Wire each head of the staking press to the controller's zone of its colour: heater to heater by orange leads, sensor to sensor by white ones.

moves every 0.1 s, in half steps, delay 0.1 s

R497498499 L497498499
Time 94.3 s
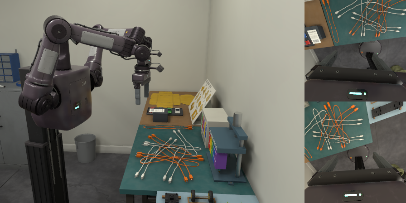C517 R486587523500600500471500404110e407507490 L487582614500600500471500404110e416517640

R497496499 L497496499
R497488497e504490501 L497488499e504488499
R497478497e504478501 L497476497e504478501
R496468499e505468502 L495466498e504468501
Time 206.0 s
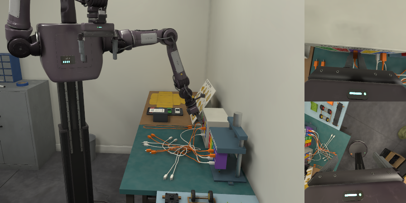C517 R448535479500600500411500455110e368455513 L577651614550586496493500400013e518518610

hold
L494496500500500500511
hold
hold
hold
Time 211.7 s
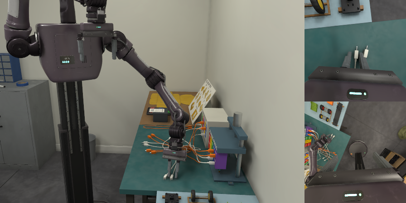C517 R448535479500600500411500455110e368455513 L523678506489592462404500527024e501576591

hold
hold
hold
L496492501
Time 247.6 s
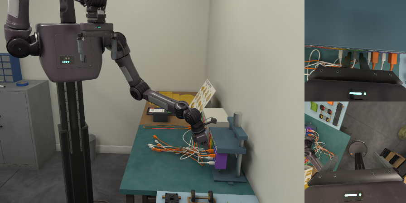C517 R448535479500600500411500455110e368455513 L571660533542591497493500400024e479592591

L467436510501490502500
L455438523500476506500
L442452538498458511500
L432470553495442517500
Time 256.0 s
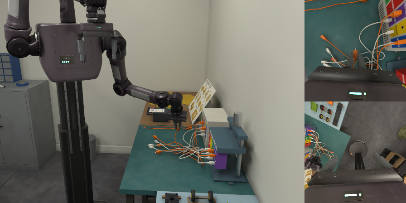C517 R448535479500600500411500455110e368455513 L539651590515593535592500461013e452593614

L564476530501582497500
L564476530502582495500e487512471
L564478530502582495500e503512463
L562482530503580497500
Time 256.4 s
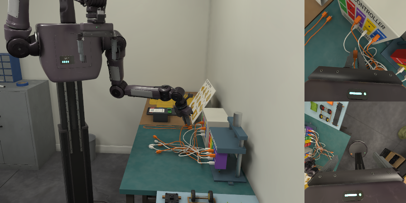C517 R448535479500600500411500455110e368455513 L554646597534592521552500414013e447595610

L556494526501574497500
L551504524501566497500
L538516516499546498500
L523522511499526498500
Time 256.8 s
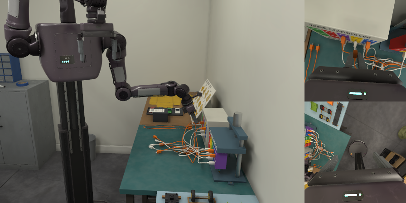C517 R448535479500600500411500455110e369455513 L567647602542591499499500400013e457596602

L510518505501512497500
L503510501
L497502499500500500500
hold
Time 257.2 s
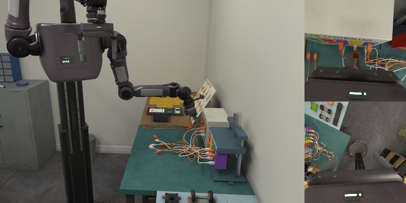C517 R448535479500600500411500455110e368455513 L569650602543590497493500400013e458596604

hold
hold
hold
hold
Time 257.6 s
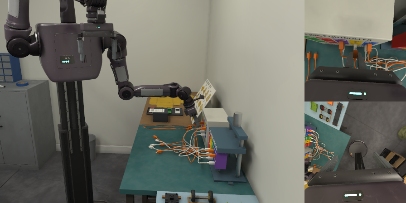C517 R448535479500600500411500455110e368455513 L569650602542591497493500400013e459596604

hold
hold
hold
hold
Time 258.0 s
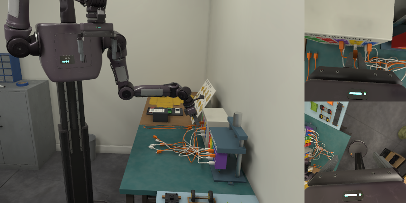C517 R448535479500600500411500455110e368455513 L569650602542591497493500400013e459596604

hold
L501498502
L503498503499500498500
L507498502501500496500
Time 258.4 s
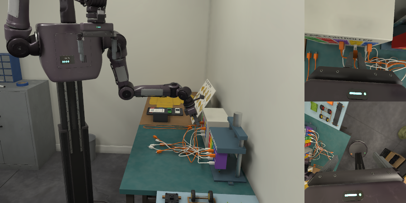C517 R448535479500600500411500455110e368455513 L570650602543590497493500400013e459596604

L510498503
L509498501
L509498501
L511498500
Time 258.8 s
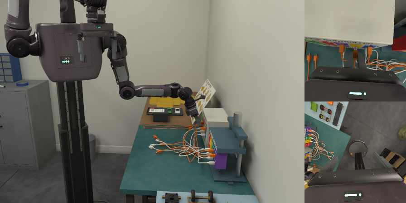C517 R448535479500600500411500455110e368455513 L572650603544590497493500400013e461595605

L513498500
L515496499
L517496500499500498500
L523496500
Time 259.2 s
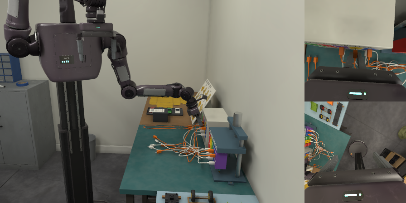C517 R447535479500600500411500455110e368455513 L574650602543590497493500400013e463595604

L526498501
L530498502
L530498500
L530498500498498488500
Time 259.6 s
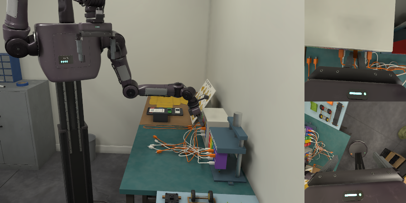C517 R446535479500600500411500455110e369455513 L576650602542591497493500400013e466594604

L530500500498500482500
hold
L532498501498500490500
L532496499499500503500
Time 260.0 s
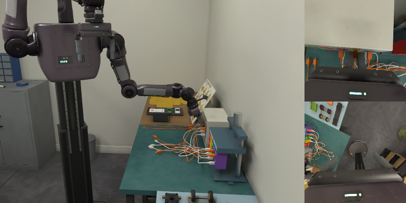C517 R446534479500600500411500455110e369455512 L576650602545589497493500400013e465594605

L532494499500500513500
L530496500
L530496500499498492500
L523498500498498482500
